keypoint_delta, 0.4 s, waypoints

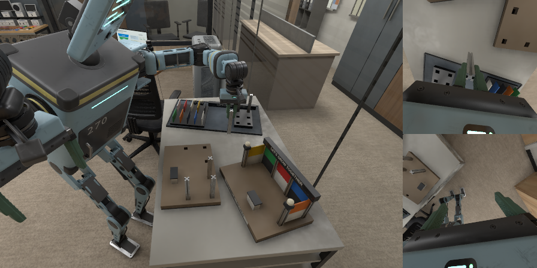R -263 305 226, 1 100 0, -41 1 -91, 110. L 138 532 786, 0 100 0, -100 0 1, 16. Base. Camera 699, 0 63 77, 100 -1 0

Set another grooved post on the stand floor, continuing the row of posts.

R500500500 L409511373517501498485501502 B500500500
